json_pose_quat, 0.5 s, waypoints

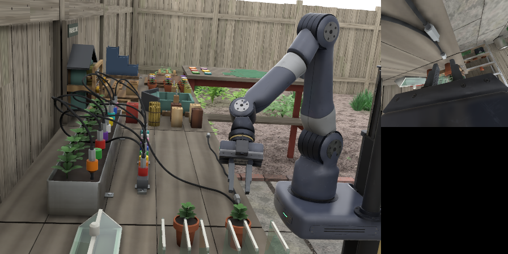R 386 300 60, 12 70 -70, -98 18 1, 29. Base. Camera 626 1259 472, -11 -96 -26, -99 9 7
{"arm": {"position": [0.386, 0.300, 0.060], "rotation": [0.293, -0.590, 0.709, 0.252], "gripper": 0.029}, "base": [0.000, 0.000, 0.000]}

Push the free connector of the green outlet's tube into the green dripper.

{"arm": {"position": [0.388, 0.313, 0.049], "rotation": [0.294, -0.587, 0.712, 0.250]}}
